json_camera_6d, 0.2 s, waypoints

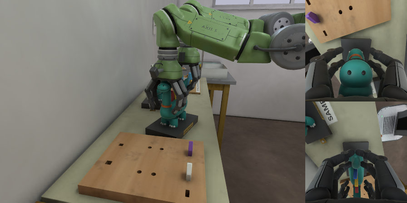R 122 -53 735, 0 94 33, 85 18 -50, 1, tips 18 -10 144, 18 6 143, -18 17 147, -18 -18 147. L 42 15 624, -1 94 33, -85 -18 49, 61, tips 19 38 146, 18 -39 146, -18 -38 146, -18 39 146. Base. Camera 299, 1 -95 -33
{"right": {"position": [0.122, -0.053, 0.735], "rotation": [0.526, -0.277, 0.804, 0.850, 0.176, -0.496], "gripper": 0.001, "thumb": [0.018, -0.010, 0.144], "index": [0.018, 0.006, 0.143], "middle": [-0.018, 0.017, 0.147], "ring": [-0.018, -0.018, 0.147]}, "left": {"position": [0.042, 0.015, 0.624], "rotation": [-0.525, 0.271, -0.807, -0.851, -0.184, 0.492], "gripper": 0.061, "thumb": [0.019, 0.038, 0.146], "index": [0.018, -0.039, 0.146], "middle": [-0.018, -0.038, 0.146], "ring": [-0.018, 0.039, 0.146]}, "base": [0.000, 0.000, 0.000]}

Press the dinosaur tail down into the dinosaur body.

{"right": {"position": [0.122, -0.051, 0.736], "rotation": [0.525, -0.280, 0.804, 0.851, 0.174, -0.496], "gripper": 0.005, "thumb": [0.018, -0.011, 0.144], "index": [0.018, 0.008, 0.144], "middle": [-0.018, 0.009, 0.144], "ring": [-0.018, -0.009, 0.144]}, "left": {"position": [0.043, 0.020, 0.625], "rotation": [-0.525, 0.272, -0.806, -0.851, -0.179, 0.494], "gripper": 0.062, "thumb": [0.019, 0.038, 0.146], "index": [0.018, -0.039, 0.146], "middle": [-0.018, -0.038, 0.146], "ring": [-0.018, 0.039, 0.146]}, "base": [0.000, 0.000, 0.000]}
